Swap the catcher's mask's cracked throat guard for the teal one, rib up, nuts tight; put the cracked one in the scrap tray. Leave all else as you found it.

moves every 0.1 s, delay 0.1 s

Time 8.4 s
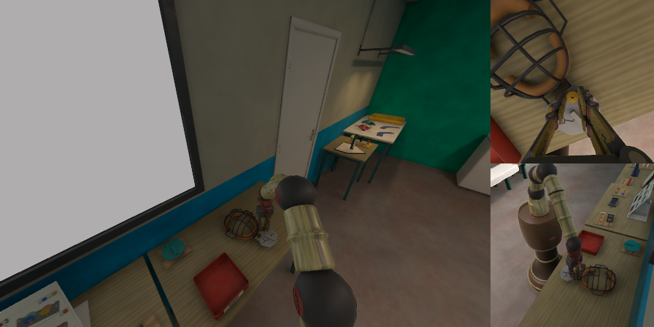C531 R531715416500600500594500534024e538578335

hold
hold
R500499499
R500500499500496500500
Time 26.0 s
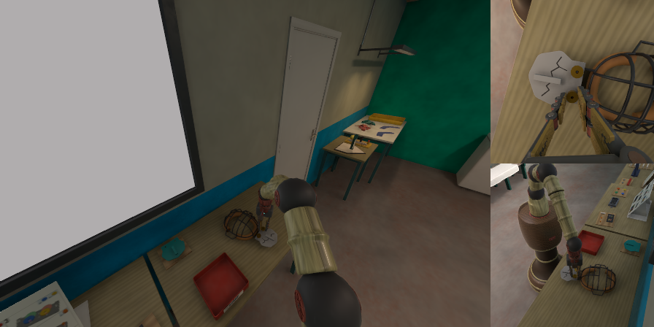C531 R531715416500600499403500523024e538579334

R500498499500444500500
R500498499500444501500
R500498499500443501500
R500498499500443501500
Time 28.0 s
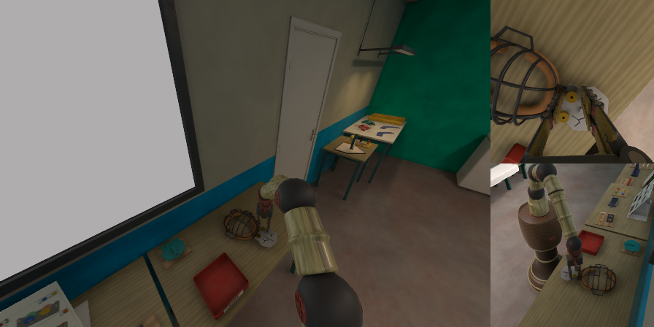C531 R531714416500600501599500483037e538579334

R500498499500523500500
R500497498500546500500
R500496498500557500500
R500496499500557500500
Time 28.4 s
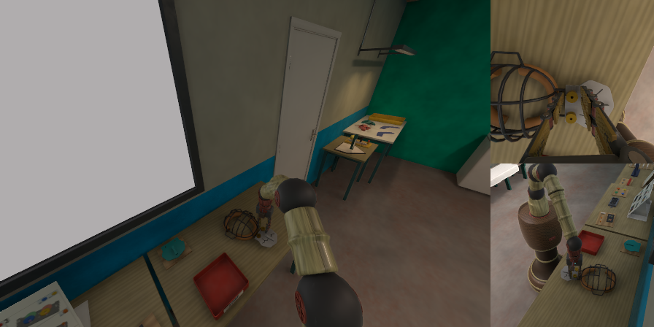C531 R531714416500600500583500445037e538579333

R500496500500557500500
R500496499500557500500
R501497499500557500500
R501498499500557500500
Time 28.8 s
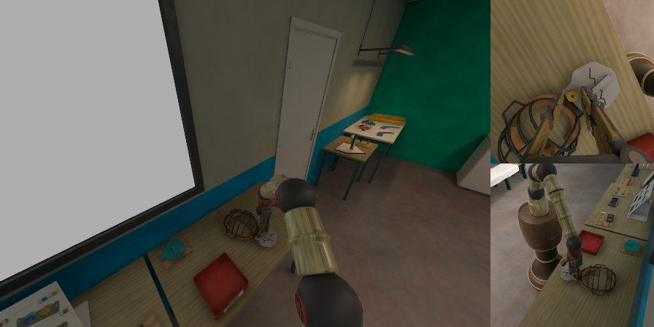C531 R531713416500600500516500401037e538579333

R501498499500557500500
R500498499500557499500
R500498499500557499500
R500499499500557500500
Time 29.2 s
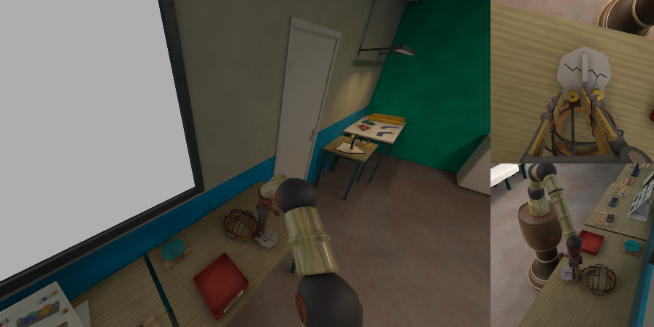C531 R531713416501600500439500421037e538579333

R500499499500557500500
R501498499500557500500
R500498499500557500500
R500498498500557500500
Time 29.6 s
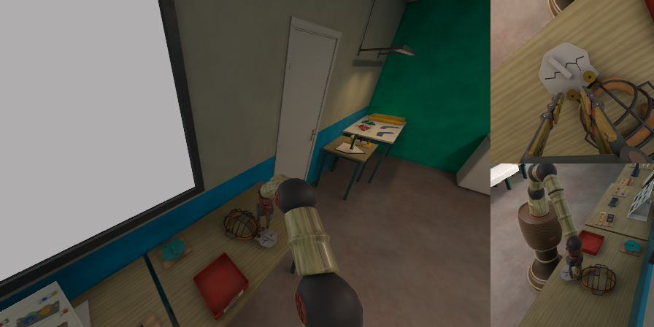C531 R531713416500600500400500491037e538579333

R500498498500557500500
R501498499500557500500
R501498499500557500500
R500499499500557500500
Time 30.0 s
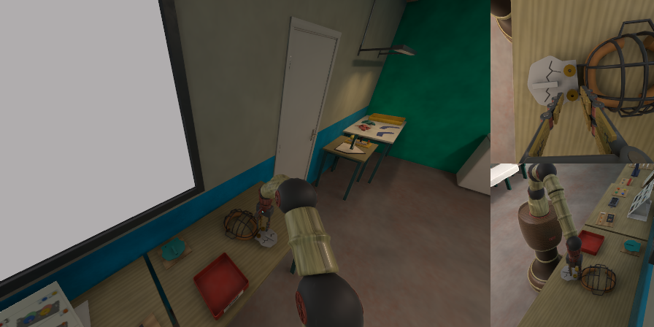C531 R531713416500600500426500567037e538579333

R500498499500557500500
R500498499500557500500
R500499499500557499500
R500500499500557499500
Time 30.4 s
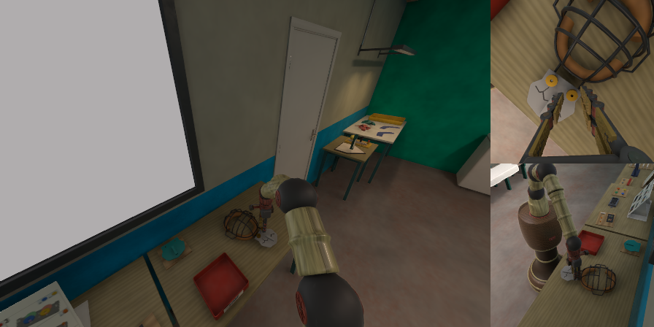C531 R531713416499600500498500600037e538579333

R500501499500557500500
R501501499501557500484
R501501499500557500500
R500500499500554500500
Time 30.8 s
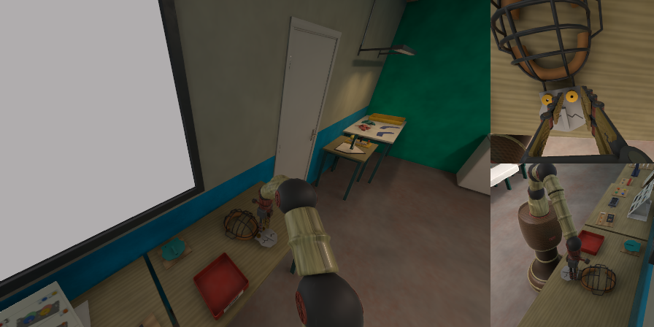C531 R531714416500600500572500569037e538579333

R500499499500535500500
hold
hold
hold
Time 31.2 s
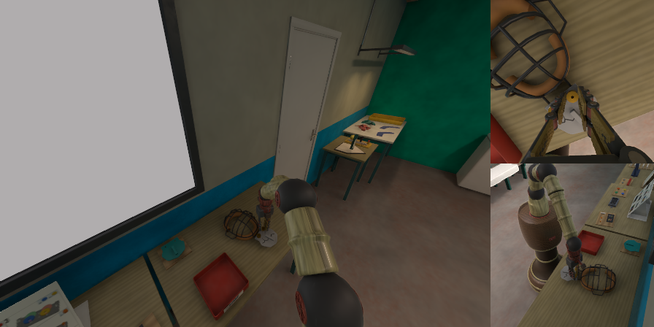C531 R531714416500600500594500535025e538579333

hold
R501498499500477500495
R501498499500454500500
R501498499501443500500
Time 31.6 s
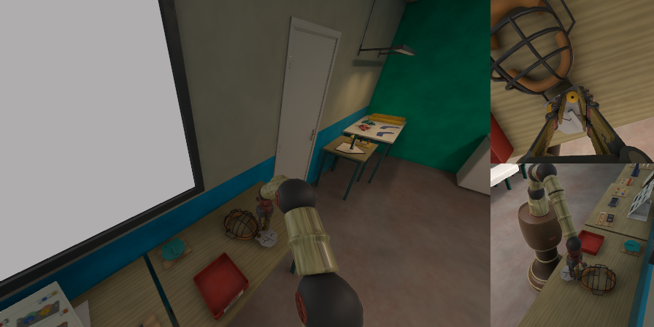C531 R531714416500600500584500554024e538579333

R500498499501443500500
R500498499500443500500
R500498499500442500500
R500498499500442500500
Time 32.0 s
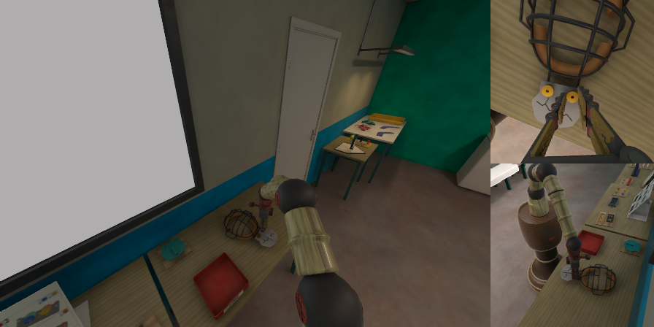C531 R531714416500600500518500598024e538579334

R500498499500442500500
R500498499500442501500
R500498499500442501500
R500497499500443500500
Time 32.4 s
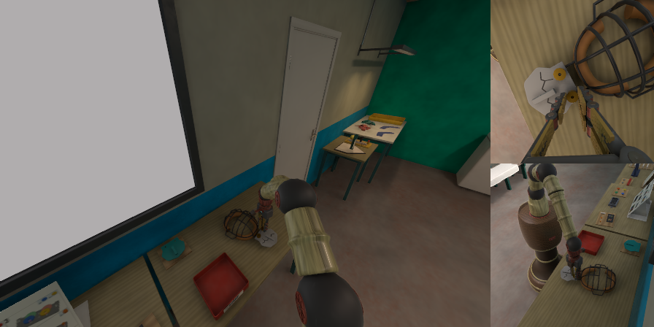C531 R531714416500600500439500579024e538579334

R500496499500443500500
R500495499500442500500
R500495500500446500500
R500495500500465501500
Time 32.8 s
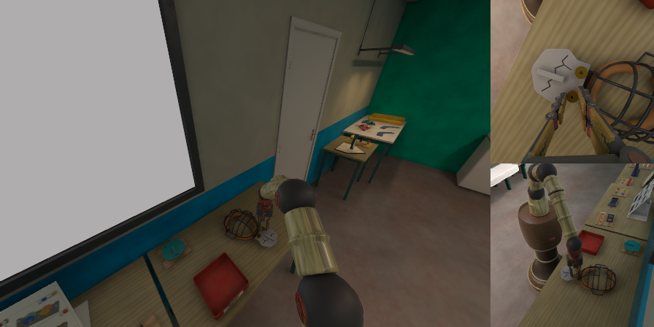C531 R531714416500600499400500509024e538579333

R500496499500486501500
R501496499
hold
R500496499500497500500
